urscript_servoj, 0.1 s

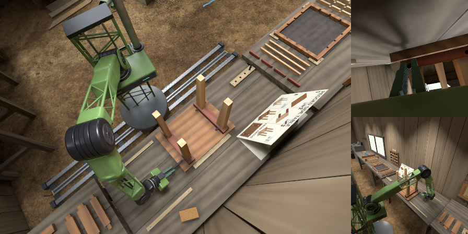R joints 13 58 105 57 68 17, 784 25 40, -18 84 -50, -98 -21 0, 10. Torso joints 643. Base. Camera 964 103 1157, -38 7 -92, 46 88 -13
servoj([0.2279, 1.0141, 1.8311, 1.0004, 1.1877, 0.2899])
rq_move(230)
set_torso([0.643])
set_base([0.000, 0.000, 0.0000])

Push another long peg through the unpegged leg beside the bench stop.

servoj([0.2119, 1.0079, 1.8438, 1.0079, 1.1742, 0.2836])
rq_move(255)
set_base([0.000, 0.000, -0.0003])
